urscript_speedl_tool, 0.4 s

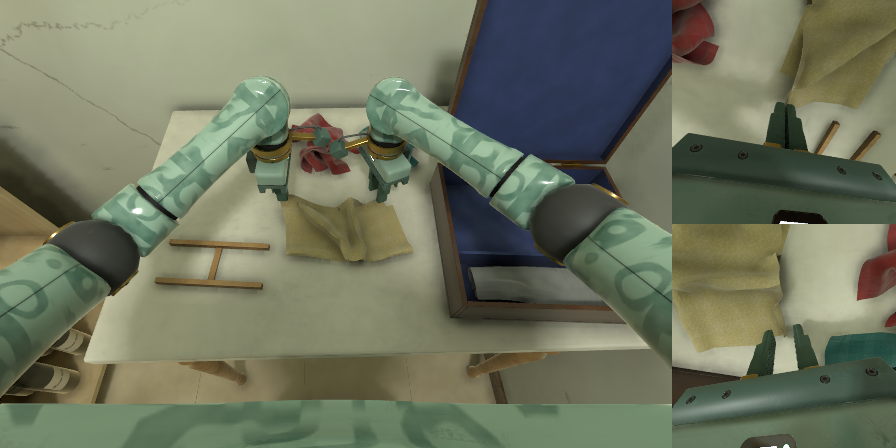R 86 529 410, 0 100 -1, -40 1 92, 24. L -106 513 392, -1 100 1, -1 1 -100, 2. Base. Head 0 58. Camera 566, 0 85 53, 100 0 0

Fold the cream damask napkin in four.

speedl(in_tool([0.006, 0.003, 0.046, 0.00, 0.00, 0.00]), a=5) # right
rq_move(199) # right
speedl(in_tool([0.000, 0.000, 0.000, 0.00, 0.00, 0.00]), a=5) # left
rq_move(249) # left
set_base([0.000, 0.000, 0.000])
set_head([0.00, 0.00])
